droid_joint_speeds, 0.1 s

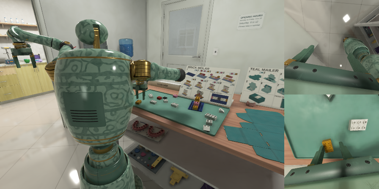R joints 81 55 -81 136 -142 114 66, 367 -206 53, 0 -1 -100, -42 -91 1, 48. L joints 124 12 63 99 13 136 8, 252 580 335, 0 0 -100, 0 -100 0, 110. Torso joints 245. Base. Camera -642 -295 453, 94 7 -34, 7 -100 -2

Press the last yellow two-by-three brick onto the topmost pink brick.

[-0.02, -0.17, -0.04, -0.05, -0.08, 0.03, 0.10, 0.56, 0.00, 0.01, 0.00, -0.01, 0.00, 0.00, 0.00, 0.00, 0.000, 0.000, 0.000, 0.00]
